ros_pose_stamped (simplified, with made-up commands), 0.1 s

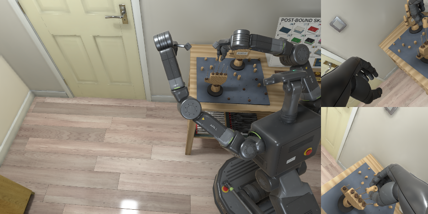R 549 95 1074, 0 0 -100, 97 -23 0, 9, tips 14 35 124, 21 60 127, 3 60 128, -12 69 122, -28 72 109. L 623 342 1104, 0 0 -100, -77 64 0, 28, tips 15 -25 124, 21 -68 125, 4 -69 125, -12 -70 122, -28 -72 109. Base. Camera -137 720 1917, 53 -20 -83, -41 -91 -4
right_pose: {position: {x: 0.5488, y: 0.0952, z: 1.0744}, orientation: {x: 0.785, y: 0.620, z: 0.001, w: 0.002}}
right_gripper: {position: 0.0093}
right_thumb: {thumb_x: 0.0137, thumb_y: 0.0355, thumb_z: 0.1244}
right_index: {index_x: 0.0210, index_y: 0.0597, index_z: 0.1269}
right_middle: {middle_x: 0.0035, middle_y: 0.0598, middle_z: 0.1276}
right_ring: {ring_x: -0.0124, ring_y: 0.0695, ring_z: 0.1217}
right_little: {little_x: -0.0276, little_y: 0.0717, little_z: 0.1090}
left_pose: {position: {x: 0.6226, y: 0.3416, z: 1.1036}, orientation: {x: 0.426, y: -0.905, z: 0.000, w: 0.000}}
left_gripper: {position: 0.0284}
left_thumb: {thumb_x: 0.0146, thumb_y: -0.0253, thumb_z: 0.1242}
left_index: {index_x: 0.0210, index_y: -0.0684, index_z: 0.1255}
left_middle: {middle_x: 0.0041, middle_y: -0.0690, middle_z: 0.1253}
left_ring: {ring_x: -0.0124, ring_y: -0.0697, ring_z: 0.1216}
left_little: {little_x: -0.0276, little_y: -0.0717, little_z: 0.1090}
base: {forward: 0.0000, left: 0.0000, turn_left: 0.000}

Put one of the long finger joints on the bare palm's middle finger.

right_pose: {position: {x: 0.5485, y: 0.0949, z: 1.0684}, orientation: {x: 0.785, y: 0.620, z: 0.011, w: 0.016}}
right_gripper: {position: 0.0000}
right_thumb: {thumb_x: 0.0139, thumb_y: 0.0440, thumb_z: 0.1218}
right_index: {index_x: 0.0207, index_y: 0.0565, index_z: 0.1262}
right_middle: {middle_x: 0.0040, middle_y: 0.0545, middle_z: 0.1255}
right_ring: {ring_x: -0.0125, ring_y: 0.0694, ring_z: 0.1218}
right_little: {little_x: -0.0275, little_y: 0.0719, little_z: 0.1090}
left_pose: {position: {x: 0.6227, y: 0.3415, z: 1.1035}, orientation: {x: 0.426, y: -0.905, z: 0.000, w: 0.000}}
left_gripper: {position: 0.0289}
left_thumb: {thumb_x: 0.0146, thumb_y: -0.0252, thumb_z: 0.1242}
left_index: {index_x: 0.0209, index_y: -0.0684, index_z: 0.1250}
left_middle: {middle_x: 0.0041, middle_y: -0.0692, middle_z: 0.1254}
left_ring: {ring_x: -0.0124, ring_y: -0.0697, ring_z: 0.1217}
left_little: {little_x: -0.0274, little_y: -0.0719, little_z: 0.1090}
base: {forward: 0.0001, left: 0.0000, turn_left: 0.000}
